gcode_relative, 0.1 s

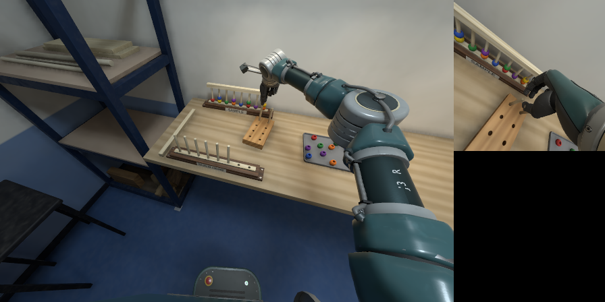R 789 -136 1028, 0 -1 -100, 97 -24 1, 14, tips 14 33 124, 24 61 125, 6 61 125, -10 40 66, -22 39 59. Base. Camera 133 1 1418, 65 3 -76, 5 -100 0

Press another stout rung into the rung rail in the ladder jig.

G91 G1 X0.7 Y-0.6 Z-6.3 A0.0 B0.0 C0.0 S13.6
